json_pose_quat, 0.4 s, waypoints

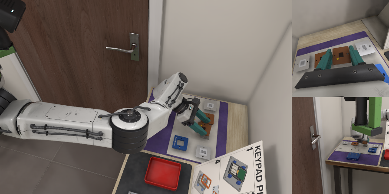R 939 -284 57, 39 -71 -59, -87 -49 0, 55. Base. Camera 423 -547 829, 41 52 -75, 79 -62 0
{"arm": {"position": [0.939, -0.284, 0.057], "rotation": [0.231, 0.768, -0.451, 0.392], "gripper": 0.055}, "base": [0.000, 0.000, 0.000]}

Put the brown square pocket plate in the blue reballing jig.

{"arm": {"position": [0.871, -0.147, 0.074], "rotation": [0.212, 0.786, -0.419, 0.402], "gripper": 0.049}}
